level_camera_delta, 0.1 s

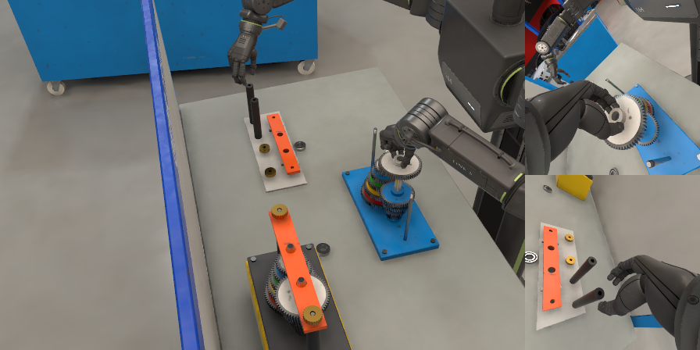R -111 879 1301, 0 100 0, -54 0 -84, 39, tips 12 14 105, 20 66 106, 5 65 106, -9 34 56, -18 33 50. L 233 836 890, 0 100 0, 21 0 -98, 21, tips 11 -22 104, 20 -56 105, 4 -56 106, -9 -35 47, -18 -35 43. Base. Camera 1047, -6 70 72, 100 8 0

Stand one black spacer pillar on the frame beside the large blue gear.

R501504500500500500499t500500500i500500500m500500500r500500500l499500499 L501503500500500500485t502477492i498511497m500513494r500499500l500500500
